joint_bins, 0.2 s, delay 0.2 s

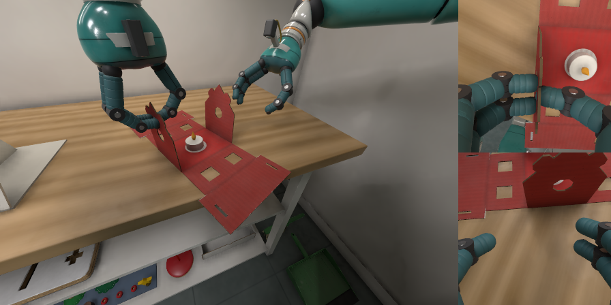R joints 44 73 -26 92 120 -80 5, 441 -276 75, -14 70 -70, 98 19 0, 75, tips 0 -46 143, 12 46 145, -12 46 145. L joints 93 23 -63 93 -106 99 8, 433 -61 80, -1 0 -100, 22 -98 0, 0, tips 0 10 129, 12 -4 130, -12 -4 130. Torso joints 422. Base. Head -32 39. Camera 175 -45 205, 66 -41 -63, -53 -85 0

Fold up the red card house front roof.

116 138 134 134 129 137 133 177 128 127 129 128 128 128 128 128 128 128 122 129 125 126 129 155 0 128 128 128 128 128 128 128 128 128 128 128 128 128 128 128
